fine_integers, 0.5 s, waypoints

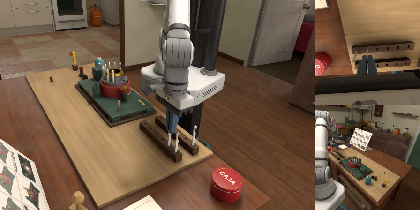R 526 375 101, -1 0 -100, -26 -97 0, 3. Camera 1035 734 527, -67 -55 -49, -65 75 5
52646,37491,10071,-31142,4070,137,310

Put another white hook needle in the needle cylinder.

51592,33921,14890,-30670,6738,134,10
